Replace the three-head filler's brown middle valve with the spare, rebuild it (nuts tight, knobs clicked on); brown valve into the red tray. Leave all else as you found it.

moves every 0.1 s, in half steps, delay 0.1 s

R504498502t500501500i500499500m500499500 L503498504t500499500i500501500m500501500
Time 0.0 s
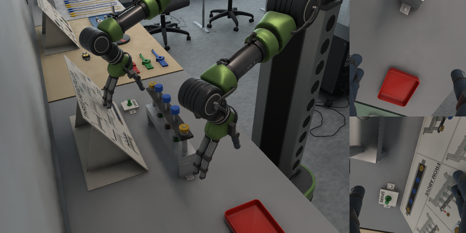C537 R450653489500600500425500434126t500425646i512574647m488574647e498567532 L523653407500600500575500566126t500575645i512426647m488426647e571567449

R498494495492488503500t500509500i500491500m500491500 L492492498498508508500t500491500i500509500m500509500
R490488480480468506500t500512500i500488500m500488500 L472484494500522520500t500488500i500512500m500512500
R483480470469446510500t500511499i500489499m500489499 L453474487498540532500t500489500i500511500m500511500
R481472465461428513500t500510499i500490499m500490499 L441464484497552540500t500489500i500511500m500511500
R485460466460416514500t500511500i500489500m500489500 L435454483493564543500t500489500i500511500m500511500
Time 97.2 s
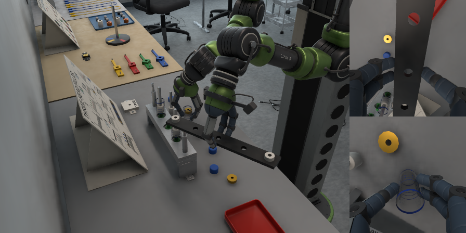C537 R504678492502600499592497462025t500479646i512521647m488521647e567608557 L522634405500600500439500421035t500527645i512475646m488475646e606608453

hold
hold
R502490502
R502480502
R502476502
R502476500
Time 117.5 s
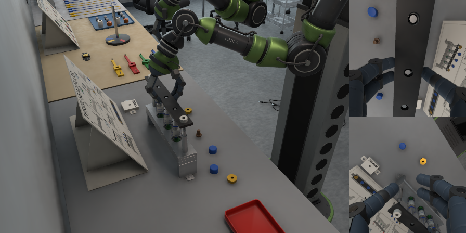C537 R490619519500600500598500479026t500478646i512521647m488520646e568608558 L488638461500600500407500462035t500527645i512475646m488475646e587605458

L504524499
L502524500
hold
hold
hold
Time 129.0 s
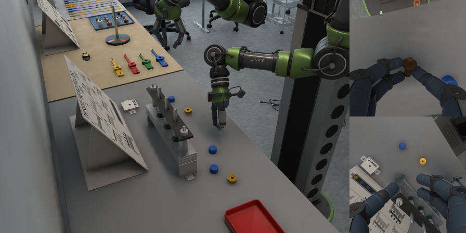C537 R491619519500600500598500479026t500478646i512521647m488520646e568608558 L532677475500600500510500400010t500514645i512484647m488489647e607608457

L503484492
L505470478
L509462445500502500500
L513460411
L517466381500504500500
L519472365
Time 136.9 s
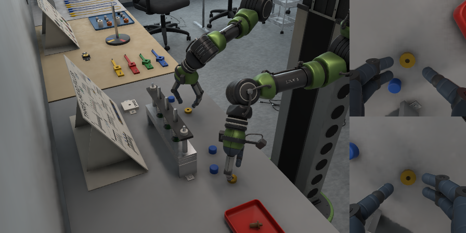C537 R505676509502600499593498462042t500470646i512529647m488529646e576607568 L535676418501600501462501407042t500530645i512471646m488471646e622607459

hold
R502520500 L504520500502500500500
R502538500 L504538499
R502550500 L504550499
R502546500 L502546498
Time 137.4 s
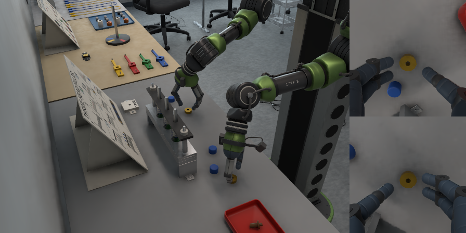C537 R505680509502600499593498462042t500470646i512529647m488529646e576607568 L535680418501600502462502408042t500530645i512471646m488471646e622607459

R502532500500500500500 L502532500
L502518500500502502500
hold
R502500500500500500500
hold
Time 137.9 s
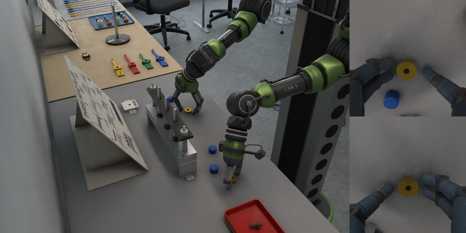C537 R505685509502600499592498462042t500470646i512529647m488529646e575607567 L535685418500600502461502408042t500530645i512471646m488471646e621607459

hold
Rt500505500i500495500m500496500 Lt500497500i500504500m500504500
Rm500495500 Lt500496500i500505500
Rt500505500i500495500 Lm500504500
R502500502t500505500i500495500m500495500 Lt500496500i500505500m500504500
Rt500505500i500495500m500496500 Lt500496500i500505500m500504500
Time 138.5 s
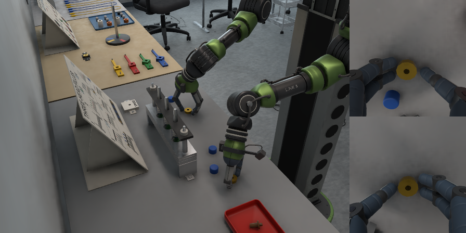C537 R505685509502600499592498462032t500475646i512524647m488524646e575607567 L535685418500600502461502408034t500527645i512476646m488475646e621607459

Rt500505500i500495500m500495500 Lt500496500i500505500m500504500
Rt500505500i500495500m500496500 Lt500496500i500505500m500504500
Rt500505500i500494500m500496500 Lt500496500i500505500m500504500
R502500500t500503499i500498499m500499500 Lt500496500i500505500m500504500
Rt500507497i500495498m500495498 Lt500501500i500499500m500504500
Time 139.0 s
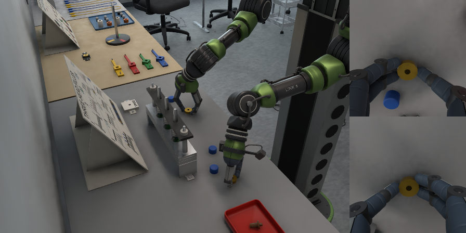C537 R505685509502600499592498462022t500480646i512519647m488520647e575607567 L535685418500600502461502408023t500522645i512482647m488481646e621607459

Rt500512495i500491496m500491497 Lt500501500i500501499m500499500
Rt500513495i500490497m500490497 Lt500495498i500505498m500503499
Ri500489496m500490497 Lt500490497i500508498m500505498
Lt500492498i500506499
Lt500493498i500507498m500505498
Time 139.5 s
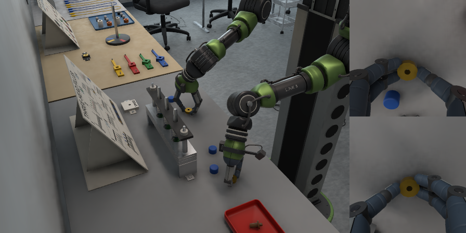C537 R505685509502600499592498462019t500482645i512518646m488519646e575607567 L535685418500600502461502408020t500520645i512482647m488482646e621607459

Lt500492498i500508497m500506498
hold
hold
R500488500 L502490500
R502480500 L502480500
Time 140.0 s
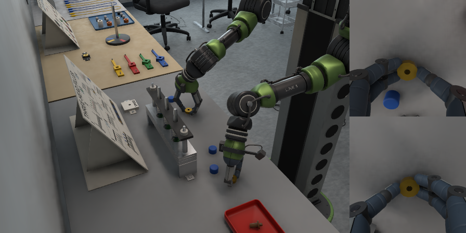C537 R505685509502600499592498462019t500482645i512518646m488519646e575607567 L535685418500600502461502408020t500520645i512483646m488483646e621607459

R502476500 L502476500t500491497m500506498
R502478502 L502476502i500508497
R502484502 Lm500507498
L502490502i500509497
Lt500490497
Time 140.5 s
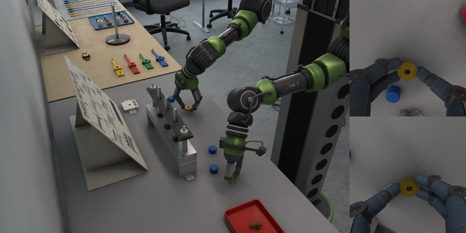C537 R505681509502600499592498462019t500482645i512518646m488519646e575607567 L535681418500600502461502408020t500520645i512483646m488483646e622607459

hold
hold
R500474500 L500476502
R498448498500498500500 L494450503500504500500
R489412493500492500500 L481416508500510500500
R479388487500486500500 L466394514500518500500
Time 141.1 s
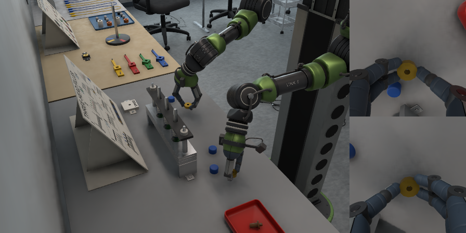C537 R505677509502600499593498462019t500482645i512518646m488519646e575607567 L534677418500600502461502408020t500520645i512483646m488483646e622607459

R464374481500480500500 L449382518500526500500
R453370474500472500500 L437378522500532500500
R440374466500466500500 L426380525500536498500
R430378461500460500500 L420384528500540498500
R421384456500456500500 L416388530502544498500
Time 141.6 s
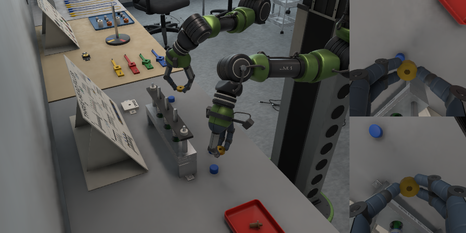C537 R497654505502600499597498477019t500482645i512518646m488519646e573608564 L524656422501600502445502416020t500520645i512483646m488483646e617608457

R417392454498452500500 L411392531502546500500
R413406453498448500500 L409400533502548500500
R413422453498448500500 L409412533502546500500
R423450458498454502500 L422440529500540500500
R438478466498464502500 L437470522500532500500
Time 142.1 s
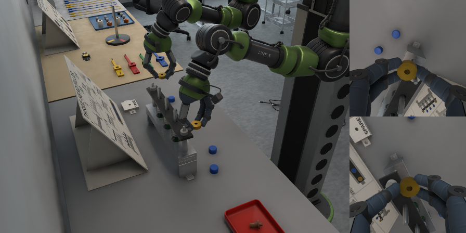C537 R481636496503600500600497509019t500482645i512518646m488519646e560608552 L507637427502600502423503436020t500520645i512483646m488483646e602608454

R460506479 L462500515
R481520490 L481516510502512502500
R494520497 L495518505
R502514500500498500500
hold
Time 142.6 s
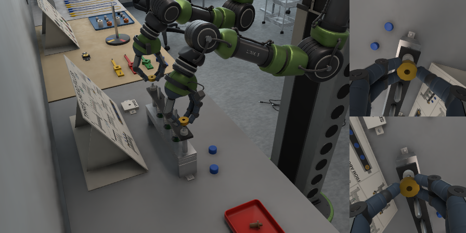C537 R474637492503600499598497521019t500482645i512518646m488519646e554607547 L500637430502600502416503446020t500520645i512483646m488483646e595607453

hold
hold
hold
R500498502 L502500500
R500500502 L502502498498500500500
hold
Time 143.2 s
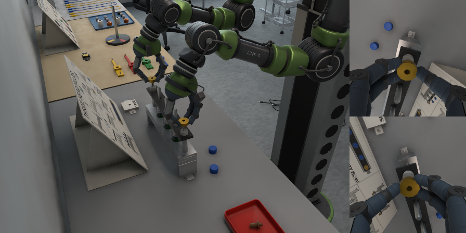C537 R474638492503600500598497522019t500482645i512518646m488519646e555607547 L500638430502600502416503446020t500520645i512483646m488483646e595607453

hold
hold
hold
R502500500502500502500 L502500502
L503502504
R504502500
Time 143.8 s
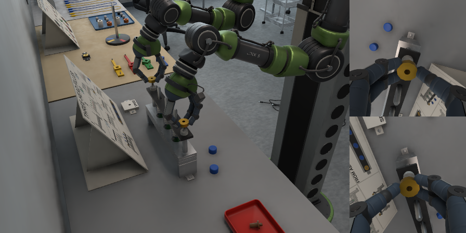C537 R474638492503600500598497522019t500482645i512518646m488519646e555607547 L500638430502600501416502446020t500520645i512483646m488483646e595607453

hold
hold
hold
R502502500 L500502500502500498500
R502506500500500498500 L500506500
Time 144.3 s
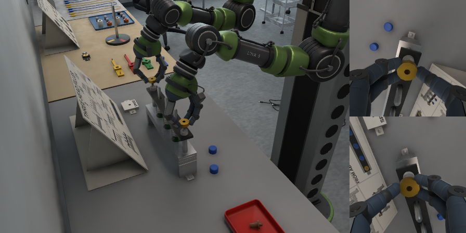C537 R474639492502600500598498522019t500482645i512518646m488519646e555607548 L500639430502600501416503446020t500520645i512483646m488483646e596607453

R502510500 L500510500
R500514500 L502514500
R502514502 L502514500
R502514502 L502514500
hold
